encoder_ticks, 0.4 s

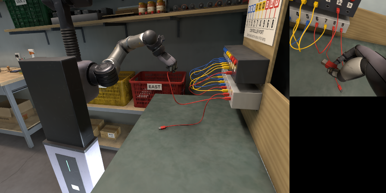R joints 108 -10 -118 135 84 -81 -7, 218 -455 302, 50 2 -87, -38 -89 -24, 3, tips 17 28 104, 13 51 105, 6 37 53, -8 36 47. Torso joints 744. Base. Camera -621 -619 521, 86 33 -39, 33 -94 -7
3276,1937,702,3582,3004,1127,1964,3,17,28,104,13,51,105,6,37,53,-8,36,47,744,0,0,2048

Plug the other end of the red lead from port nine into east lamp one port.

3109,1892,647,3522,2954,1207,2373,0,17,38,101,14,42,101,6,38,53,-8,36,48,744,0,0,2048
